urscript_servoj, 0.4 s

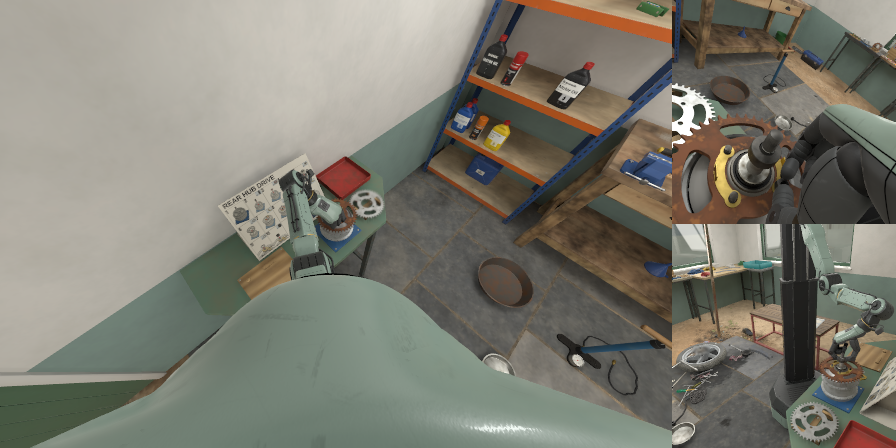R joints -11 30 62 -35 -109 125, 636 -17 143, 12 -6 -99, -46 -89 0, 1, tips 22 41 128, 25 69 130, 8 52 86, -13 49 76. Torso joints 807. Base. Head -3 58. Camera 99 -4 973, 53 -3 -85, -5 -100 0
servoj([-0.2004, 0.5297, 1.0850, -0.6048, -1.9091, 2.1787])
rq_move(254)
set_thumb([0.022, 0.041, 0.128])
set_index([0.025, 0.069, 0.130])
set_middle([0.008, 0.052, 0.086])
set_ring([-0.013, 0.049, 0.076])
set_torso([0.807])
set_base([0.000, 0.000, 0.0000])
set_head([-0.0547, 1.0132])

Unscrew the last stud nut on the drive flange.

servoj([-0.1883, 0.2937, 1.4551, -0.6500, -1.6223, 1.5769])
rq_move(255)
set_thumb([0.023, 0.048, 0.126])
set_index([0.026, 0.063, 0.128])
set_middle([0.008, 0.053, 0.080])
set_ring([-0.013, 0.050, 0.071])
set_base([0.000, 0.000, 0.0003])
